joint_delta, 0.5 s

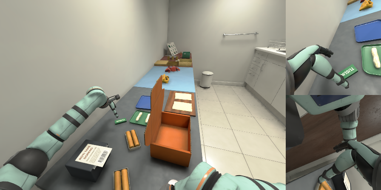R joints 71 36 -51 133 97 -62 -5, 299 86 908, 6 44 -89, -47 80 37, 81, tips 13 -10 103, 18 89 104, 3 90 105. L joints 71 48 -26 70 66 -87 85, 742 294 888, 17 -29 -94, -86 -51 0, 81, tips 13 10 103, 18 -89 104, 3 -90 105. Torso joints 143. Base. Head 11 13. Camera 231 18 1279, 87 18 -47, 18 -98 -5

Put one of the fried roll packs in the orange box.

R500500500500500500501500t500500500i500500500 L465457477458427593479488t500490501i500509501m500510500
